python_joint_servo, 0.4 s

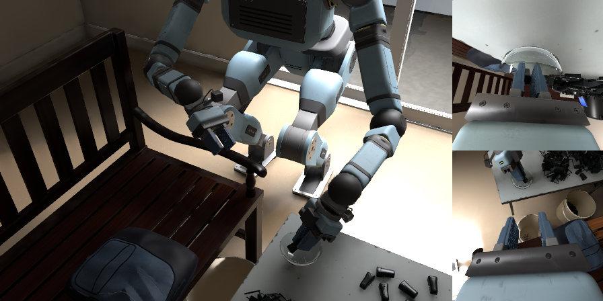R joints 53 1 -52 77 -123 53 -33, 678 168 366, 31 80 -52, 95 -21 25, 38. L joints 34 29 -11 71 53 -75 142, 745 435 212, 45 -35 -82, 61 79 0, 14. Torso joints 42. Camera 1482 714 1131, -65 -43 -63, -53 85 -4
right.servo_j([0.925, 0.011, -0.912, 1.349, -2.141, 0.921, -0.579])
right.gripper.move(0.038)
left.servo_j([0.595, 0.512, -0.196, 1.247, 0.917, -1.304, 2.476])
left.gripper.move(0.014)
torso.move(0.042)

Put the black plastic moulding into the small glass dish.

left.servo_j([0.590, 0.507, -0.196, 1.235, 0.915, -1.291, 2.466])
left.gripper.move(0.007)
